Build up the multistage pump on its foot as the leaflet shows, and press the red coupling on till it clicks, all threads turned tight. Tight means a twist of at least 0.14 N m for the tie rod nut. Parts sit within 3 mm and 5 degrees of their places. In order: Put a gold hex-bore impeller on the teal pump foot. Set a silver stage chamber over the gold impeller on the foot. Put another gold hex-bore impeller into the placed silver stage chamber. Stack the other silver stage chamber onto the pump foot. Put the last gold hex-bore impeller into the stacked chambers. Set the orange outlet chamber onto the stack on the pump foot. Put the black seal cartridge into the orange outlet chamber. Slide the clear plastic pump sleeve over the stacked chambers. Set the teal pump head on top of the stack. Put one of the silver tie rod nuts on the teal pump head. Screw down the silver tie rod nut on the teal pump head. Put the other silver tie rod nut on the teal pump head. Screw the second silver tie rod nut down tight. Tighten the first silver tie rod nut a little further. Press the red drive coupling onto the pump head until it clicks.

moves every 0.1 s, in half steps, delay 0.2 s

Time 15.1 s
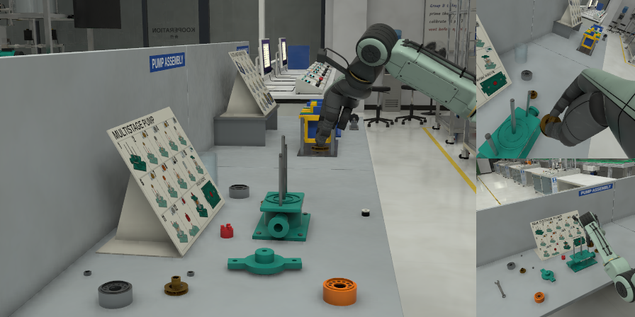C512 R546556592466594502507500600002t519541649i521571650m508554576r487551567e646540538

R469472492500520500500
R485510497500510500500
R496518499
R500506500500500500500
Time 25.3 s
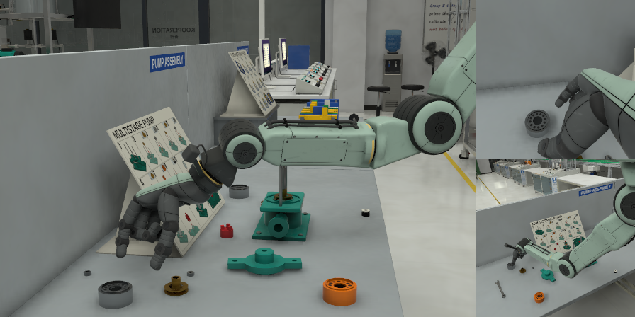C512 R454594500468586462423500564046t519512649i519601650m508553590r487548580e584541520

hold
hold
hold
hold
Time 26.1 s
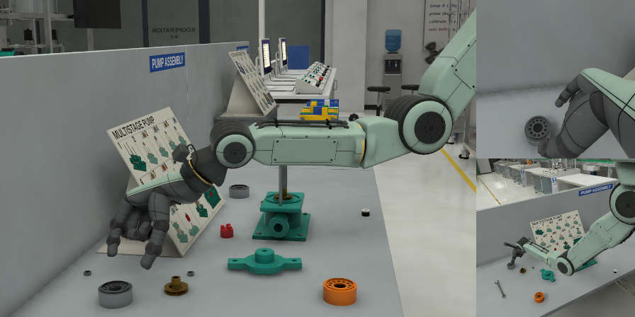C512 R452594500467586462423500564046t519512649i519601650m508553590r487548580e581541521

R497492498501500498500
R497506498
R498522499
R500518500
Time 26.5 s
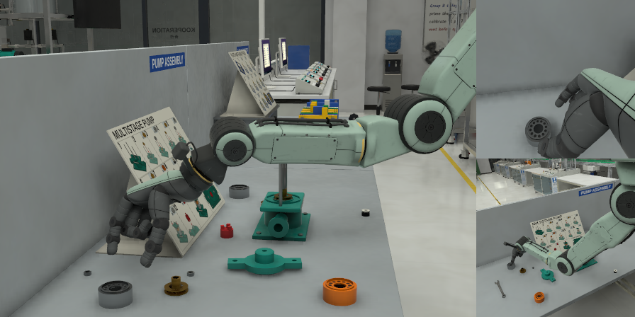C512 R451592500468587462423500564046t519512649i519601650m508553590r487548580e580541521

hold
hold
R490514489
R479526477
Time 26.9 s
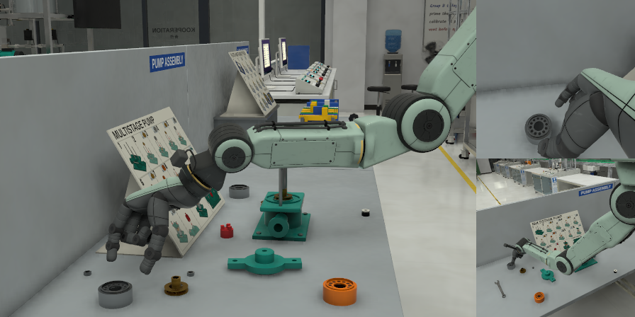C512 R451596500468587462423500564046t519512649i519601650m508553590r487548580e580541521

R478530476
R483528482
R489526491
R493524496
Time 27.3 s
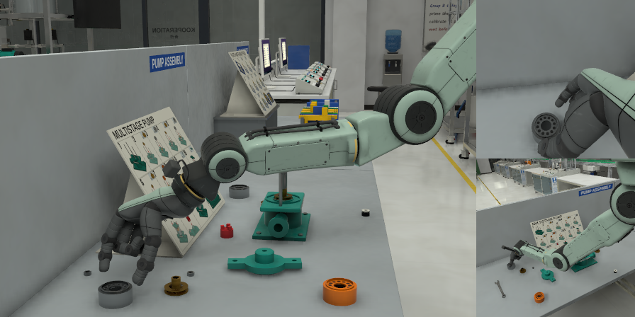C512 R448600496468587462423500564046t519512649i519601650m508553590r487548580e575536518

R497522498
R501520498
R501514498
hold
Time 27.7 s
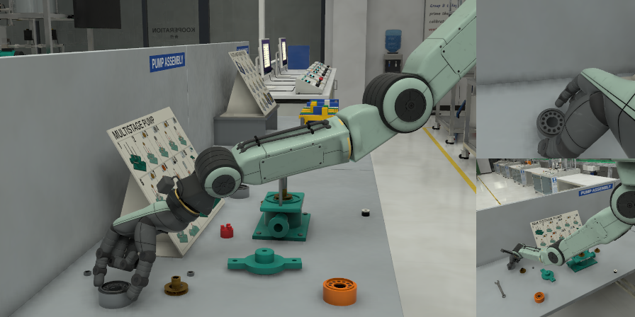C512 R446606495468587462423500564046t519512649i519601650m508553590r487548580e570531517

hold
Rt500503500
Rt500507500i500497500
hold
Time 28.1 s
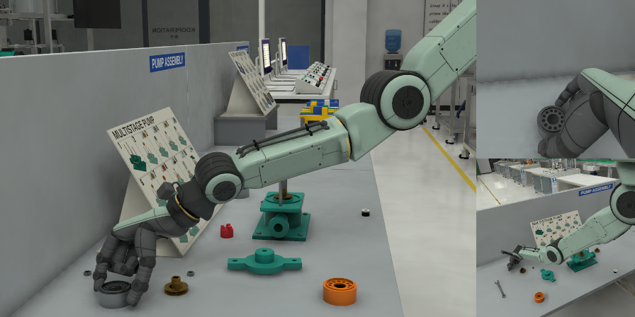C512 R446608494468587462423500564045t519512649i519601650m508553590r487548580e569530516

Ri500497500
Rt500504500i500496500
Ri500496500
Rt500499500i500495500
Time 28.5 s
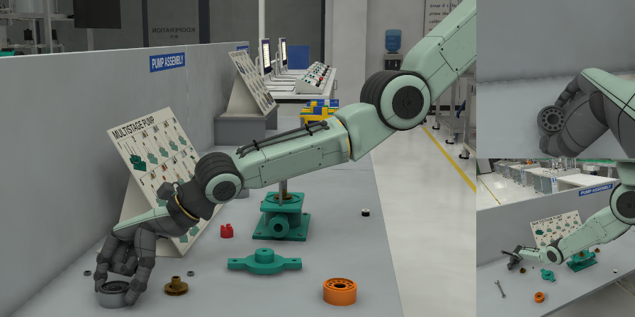C512 R446608494468587462423500564037t519518649i519597650m508553590r487548580e569530516

Ri500494500
Rt501500500i500498500
Rt501505499i501496499m500500499r500500499
Rt501510499i501492499m500500496r500500497
Rt500513498i501489498r500500496
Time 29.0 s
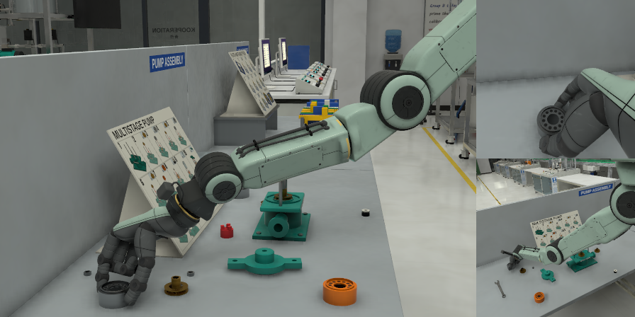C512 R446608494468587462423500564035t519518649i519592650m508553589r487548580e569530516

Rt500511499m500500496r500500496
Rt500512498i501488498m500500496r500500497
Rt501512499m500500496r500500497
Rm500500496r500501497
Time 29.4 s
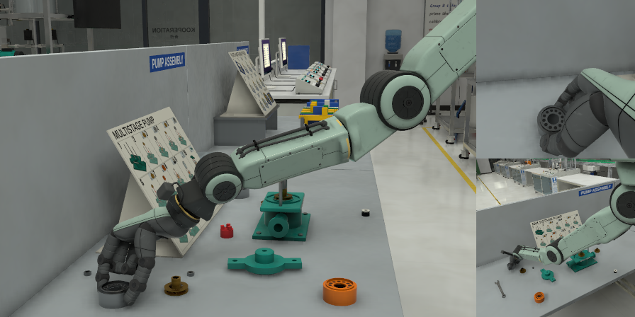C512 R446608494468587462423500564033t519520649i519591650m508553584r487548575e569530516

Rm500500496r500501497
R500494500m500500496r500501497
R499476502
R501454503t501512498m500501497r500501497
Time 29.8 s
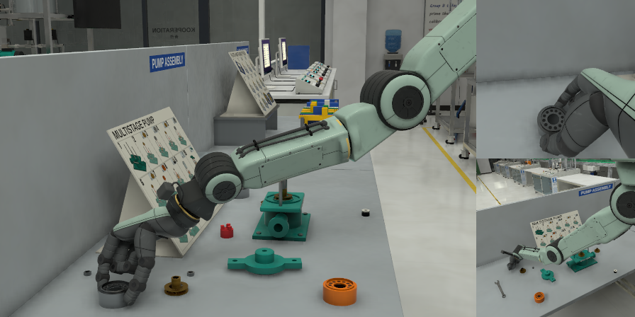C512 R446608494468587462423500564033t519520649i519591650m508553579r487549571e569530516

R507440504500502500500
R512434510500504500500
R527442525500508500500r500502499
R541456539500514500500
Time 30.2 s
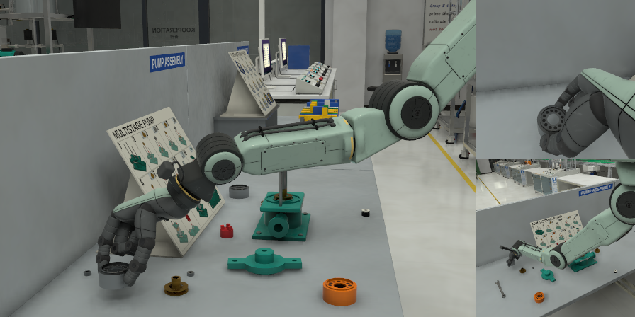C512 R447595496467587463424500566033t519520649i519591650m508554576r487550568e575536518

R551464550500516500500
R557462559497518501500
R565460564498522499500
R571460568500522500500
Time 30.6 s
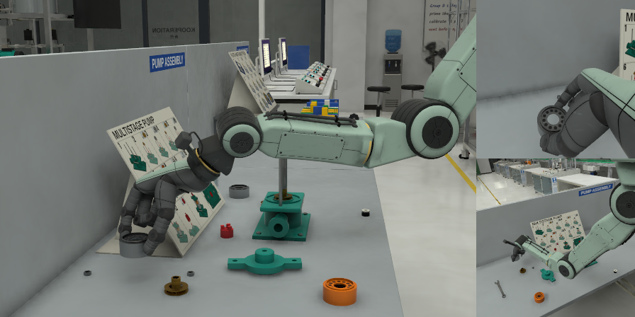C512 R456587504463587466431500573033t519520649i519591650m508554576r487552567e584543520

R569462569500522500500
R571464570501524498500
R571462570501524498500
R571462570501524498500
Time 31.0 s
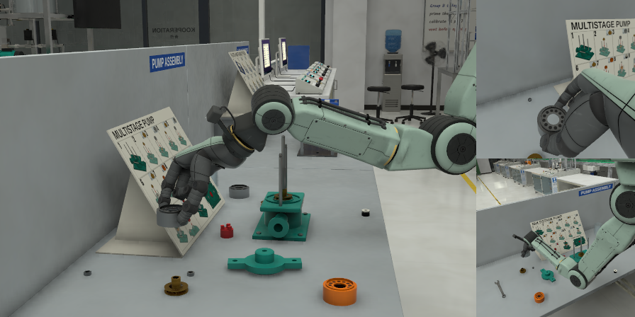C512 R473578521457586473447500585033t519520649i519591650m508554576r487552567e600553526

R570462572501524498500
R570462572501524498500
R569462569501524498500
R571462570501526498500
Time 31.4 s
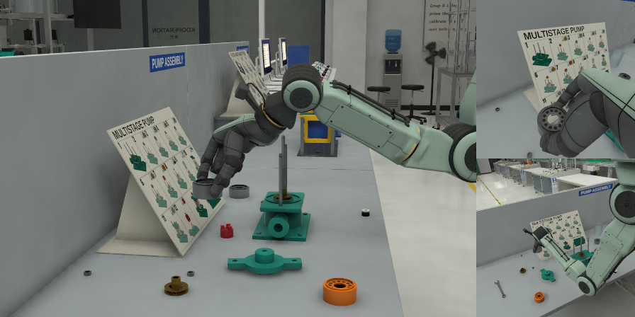C512 R489569537453586481462500593033t519520649i519591650m508554576r487552567e609557529

R571462570500524500500
R571462570500524500500
R571462570501524498500
R570460572501526498500
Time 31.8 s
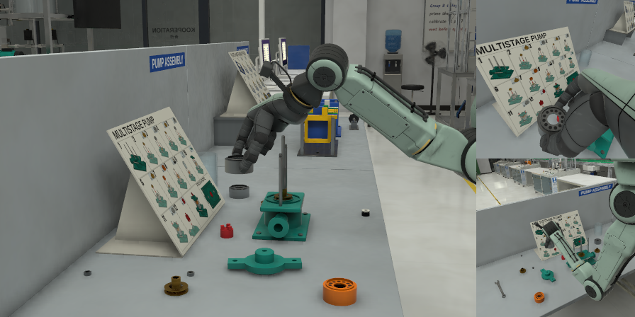C512 R503562551450586488477500597033t519520649i519591650m508554576r487552567e614559531

R570462572501526498500
R571462570501524498500
R571462570501524498500
R570464572501526498500
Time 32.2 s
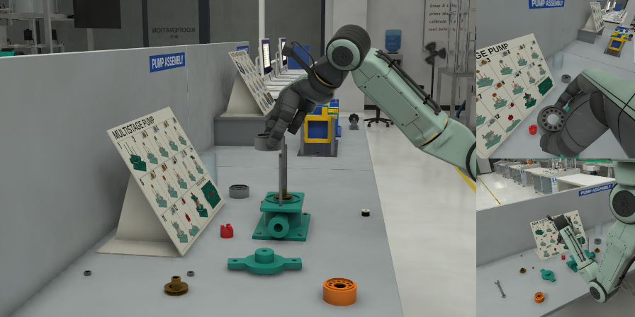C512 R520552568449586499498500600033t519520649i519591650m508554576r487552567e620560534

R570468572501526498500
R568478568501524498500
R562492562501522498500
R539514542501516498500
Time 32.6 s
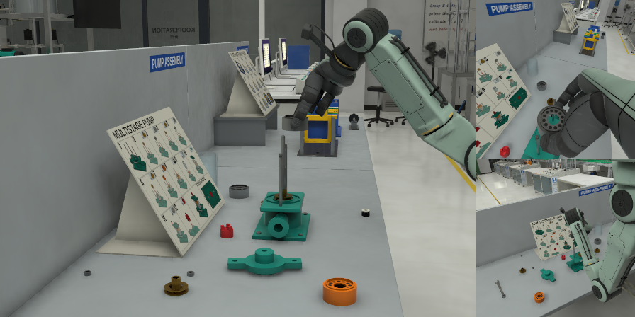C512 R534546582450586506513500599033t519520649i519591650m508554576r487552567e621560536

R518528519
R506520506
hold
hold
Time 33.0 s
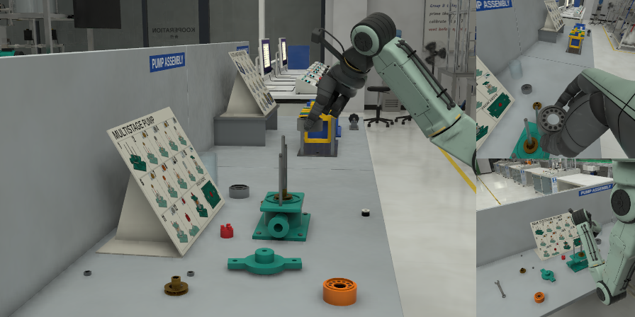C512 R541549590451587511522500598033t519520649i519591650m508554576r487552567e626561536

R474502507500502500500
R449504512
R434510514
R435522512
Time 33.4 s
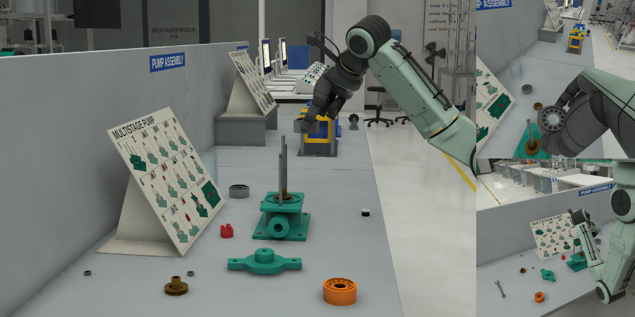C512 R538550591451587511523500597033t519520649i519591650m508554576r487552567e624561537

R460544507
R486564503502500501500
R502572501t500512499i502488499
R506574499
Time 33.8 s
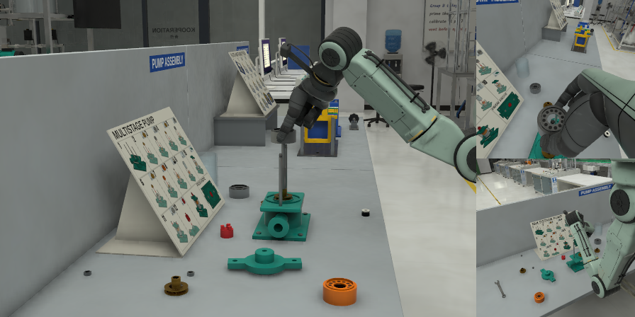C512 R526558593452587512523500597033t519520649i519591650m508554576r487552567e618560539

R503576499
R500574500
R501560498
R503546499
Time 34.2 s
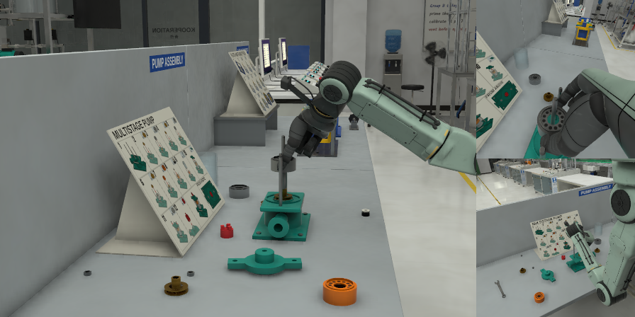C512 R526574593452587512523500597033t518520649i520591650m508554576r487552567e626561536

R503534499
R503526499
R501522498
R500522500
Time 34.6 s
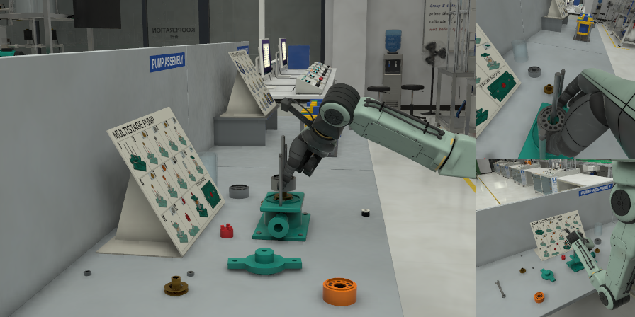C512 R527584593451587512523499597033t518520649i520591650m508554576r487552567e630562535

R500522500
R502520501
R500512500
hold
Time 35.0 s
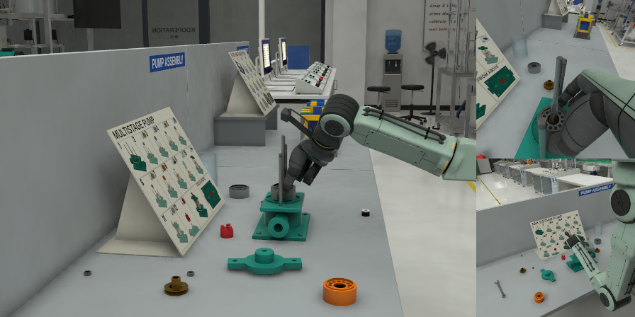C512 R526589593451587512523499597033t518520649i520591650m508554576r487552567e632562535

R501502498
hold
R500502500t501509499i501491499
Rt500503500i500497500
Rt499500500i500501500
Rt499499500
Ri500501500
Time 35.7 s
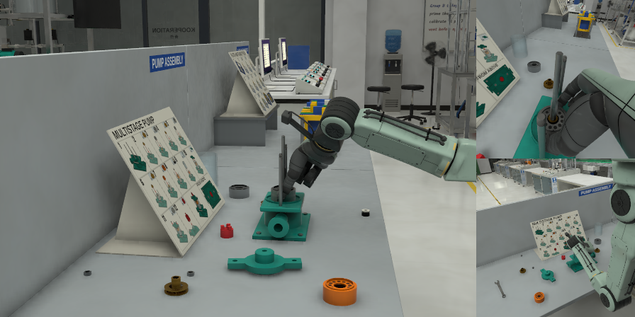C512 R527590593451586512523500597034t519520649i520593650m508554576r487552567e632562535

Rt500498500
Rt499496500i500503500
Rt499495500i500504500
Rt499494500i500503500
Rt499493500i500503500
Rt499493500i500500499
Rt499493500i500499500
Rt499492500
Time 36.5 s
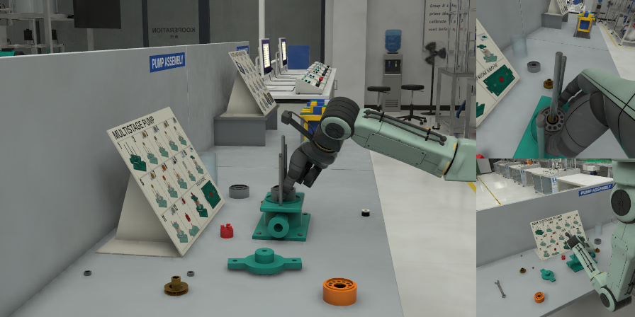C512 R527590594451587512523500597038t519518649i520596650m508554576r487552567e632562535

hold
Rt498492500
R501498496t498491500
R514484493
R531468489t500496500i500498500m499499514r500496513
R544454488i500495500
R550448492500496500500i500492500
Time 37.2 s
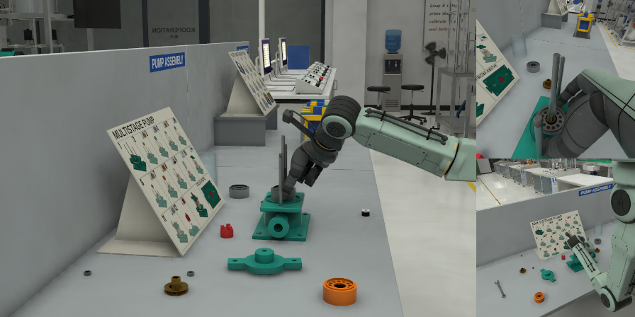C512 R529588593451587512523500597044t518511649i520596650m508554576r487552568e635563534

R551446507500488500500t501500500i500490500
R544448524500482500500i500489500
R522468550500476500500i500494500
R499490571499472502500t500502500i500497499
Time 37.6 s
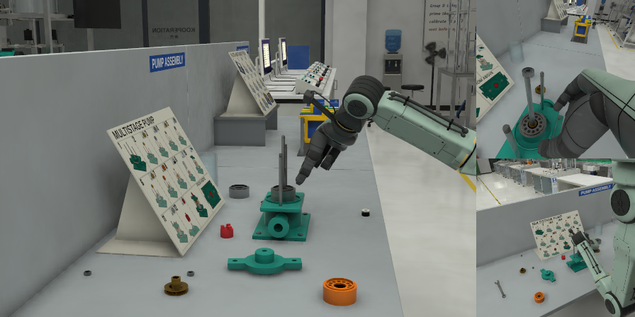C512 R538578592451586510519499598039t519512649i520588650m508552589r487548580e641563532

R484502583499470502500t500508500i500495499m500500499r500500498
R478506588502468501500t500503500i500498500m501500500r500500499
R475510593502468501500t500504500
R473512597501468503500t500505500m500500501r500500501
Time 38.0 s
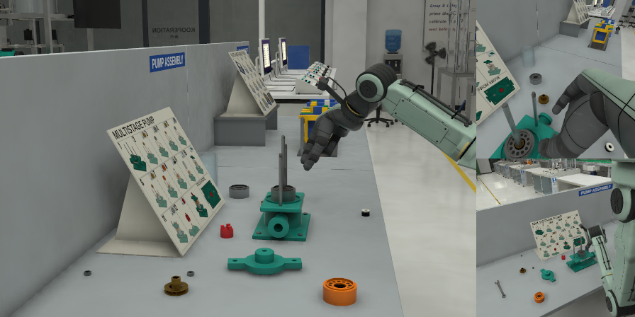C512 R539574608450586497495501600031t519516649i520580650m508552589r487548579e637563536

R470516600501466503500t500509500
R470522600501466503500t500510500
R472528594501468503500t500511500
R474536583501470503500t500505500
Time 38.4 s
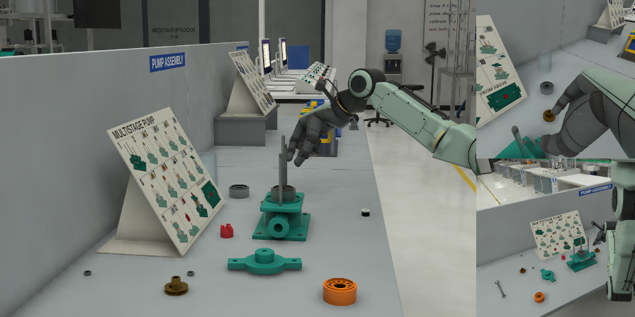C512 R534577625451586485472501596026t520521649i520580650m508552589r487548580e629561547

R477548571501474503500t500505500
R482564553502480501500t500503499i500496499m500500499r500500499
R489570531502486501500t500501500i500499500m500501500r500501500
R494562513502492501500t500501500m500500501r500501500
